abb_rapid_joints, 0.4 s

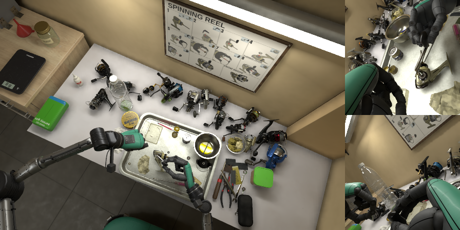R joints 18 25 -24 97 115 -30 -12, 527 -7 100, -1 99 -10, 97 3 23, 7, tips 18 36 124, 25 59 126, 10 57 124, -10 43 56, -22 42 51. L joints 82 53 -76 101 86 -55 -11, 548 128 105, 0 0 -100, -57 82 0, 0, tips 16 -41 104, 19 -50 106, 7 -44 63, -10 -43 56, -22 -42 51. Torso joints 199. Base. Camera 399 -78 1039, 34 12 -93, 35 -94 0
T_ROB_R: MoveAbsJ [18.4,24.6,-24.2,96.7,115.5,-29.6,-12.2], vmax, fine, tool0;
T_ROB_R: g_MoveTo 6.9;
T_ROB_R: Set_thumb [18.2,36.2,123.5];
T_ROB_R: Set_index [25.5,59.2,125.7];
T_ROB_R: Set_middle [9.7,57.0,124.2];
T_ROB_R: Set_ring [-10.2,42.6,56.0];
T_ROB_R: Set_little [-22.0,41.9,50.6];
T_ROB_L: MoveAbsJ [82.2,53.4,-76.0,101.0,85.8,-54.7,-11.2], vmax, fine, tool0;
T_ROB_L: g_MoveTo 0.0;
T_ROB_L: Set_thumb [16.3,-40.6,103.9];
T_ROB_L: Set_index [19.5,-50.4,106.1];
T_ROB_L: Set_middle [6.7,-44.0,63.2];
T_ROB_L: Set_ring [-10.0,-42.6,56.4];
T_ROB_L: Set_little [-21.9,-41.7,51.2];
Set_torso [199.0];
Set_base [0.0,0.0,0.0];

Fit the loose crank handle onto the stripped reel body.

T_ROB_R: MoveAbsJ [18.3,23.4,-23.5,94.8,116.1,-30.9,-14.2], vmax, fine, tool0;
T_ROB_R: g_MoveTo 0.0;
T_ROB_R: Set_thumb [21.6,69.8,105.7];
T_ROB_R: Set_index [21.3,42.8,119.4];
T_ROB_R: Set_middle [4.5,40.2,115.1];
T_ROB_R: Set_ring [-10.3,42.8,56.0];
T_ROB_R: Set_little [-21.5,41.5,50.9];
T_ROB_L: Set_thumb [17.9,-41.2,102.6];
T_ROB_L: Set_index [21.3,-49.2,105.0];
T_ROB_L: Set_middle [6.6,-43.8,66.6];
T_ROB_L: Set_ring [-9.9,-42.2,59.5];
T_ROB_L: Set_little [-21.1,-41.0,52.5];
